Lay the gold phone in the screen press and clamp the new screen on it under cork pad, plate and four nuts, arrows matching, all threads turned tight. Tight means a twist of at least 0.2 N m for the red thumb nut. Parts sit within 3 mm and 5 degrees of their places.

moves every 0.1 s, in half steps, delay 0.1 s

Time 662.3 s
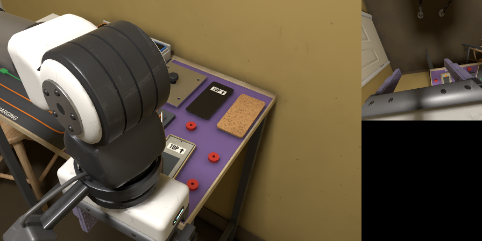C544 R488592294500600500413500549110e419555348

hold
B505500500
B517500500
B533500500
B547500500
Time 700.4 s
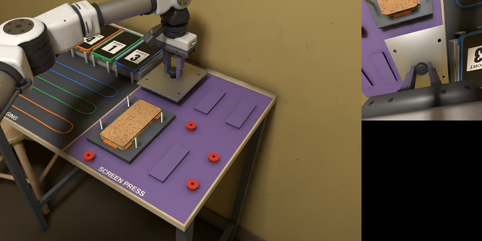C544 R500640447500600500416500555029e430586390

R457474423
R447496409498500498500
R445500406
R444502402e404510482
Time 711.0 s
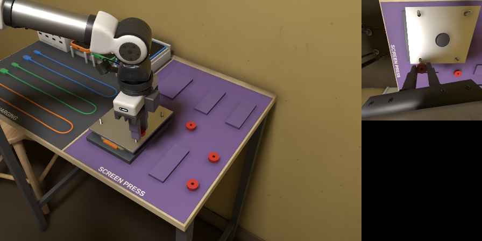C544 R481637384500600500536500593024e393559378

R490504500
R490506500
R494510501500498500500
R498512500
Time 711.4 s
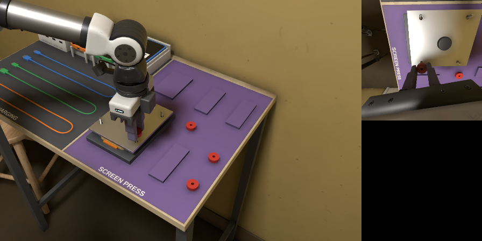C544 R479638384500600500536500593024e391559377

R500512500
R500512500
R500512500
R500512500
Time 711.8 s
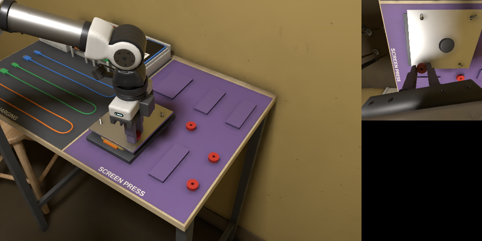C544 R479641384500600500535500594024e391560378

R500512500
R500510500
hold
hold
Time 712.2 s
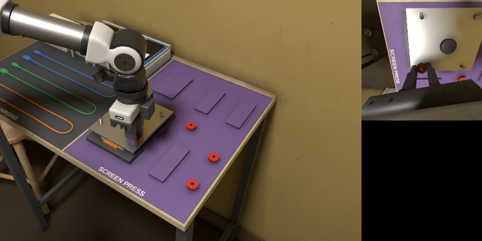C544 R479643384500600500535500594024e392561378

R500506500500550500500
R500506500500600500500
R502506500500624500500e494536510
R502506498500626500500
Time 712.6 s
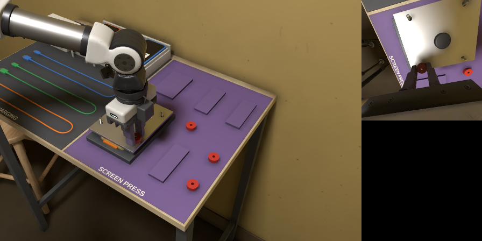C544 R479643384500600500563500577024e391563379

R502506498500626500500
R500506498500626502500
R500506498498626502500
R500506498498626502500e497532507
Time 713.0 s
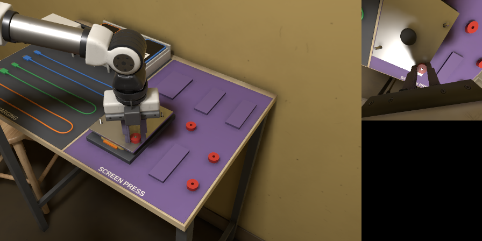C544 R479643384500600501599500512024e390568380

R500506498498628502500
R500506498500628502500
R500506498500626502500
R500506498498626502500
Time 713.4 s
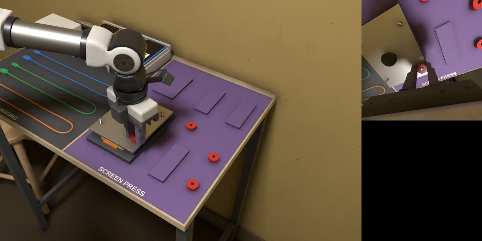C544 R479643384500600500563500423024e389573381

R500506498498626502500
R500506498500628502500e501524504
R500506498500628500500
R500506498498626502500
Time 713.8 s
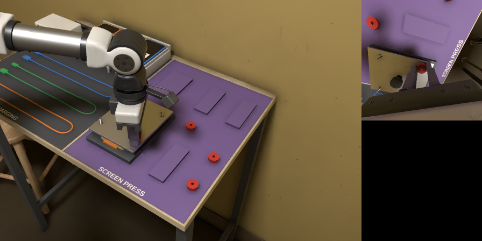C544 R479643384500600500480500402024e389577381

R500506498498626502500
R500506498498626502500
R500506498498626500500e500522502
R500504498498628502500
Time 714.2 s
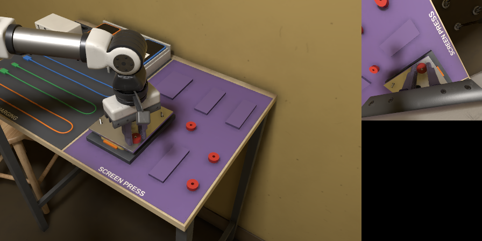C544 R479643384500600500412500453024e388580382

R500504500500628502500
R502504500500626502500
R502504500500626502500
R502504498500626502500e505518503
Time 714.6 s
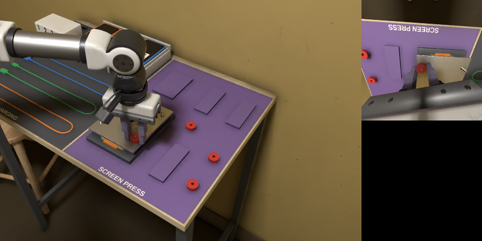C544 R478643384500600500408500539024e388583382

R502504498500628502500
R502504498498620502510
R502504498498580500509
R502504498500536500500
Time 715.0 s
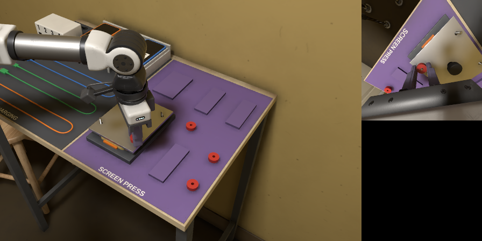C544 R478643384500600500471500596024e388585382

hold
hold
hold
hold
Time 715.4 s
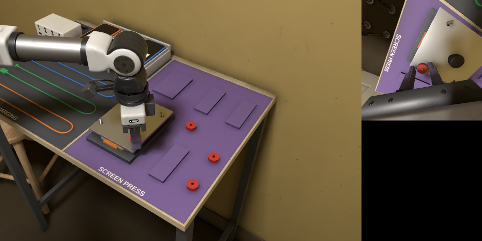C544 R479644384500600500486500599033e388586382

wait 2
R500500502500450500500
R500500502500400500500
R500500500500376500500
R500500498500374498500
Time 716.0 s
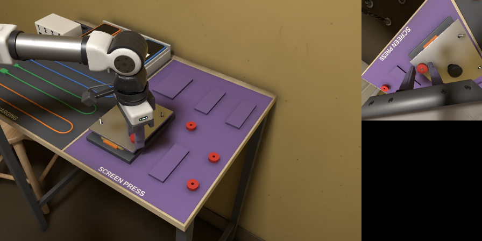C544 R479644384500600500445500583033e389585382

R500500500500372498500
R498500500500372500500
R500500500500374500500
R500500500500374500500e502492500
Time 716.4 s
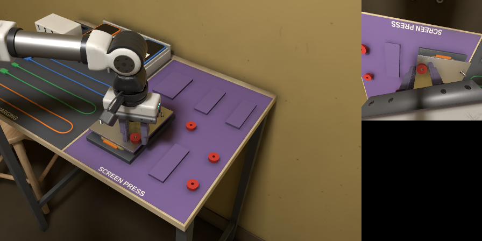C544 R478644384500600500400500508033e388582382

R500500500500374498500
R500500500500372498500
R500500500500372500500
R500500500500374500500
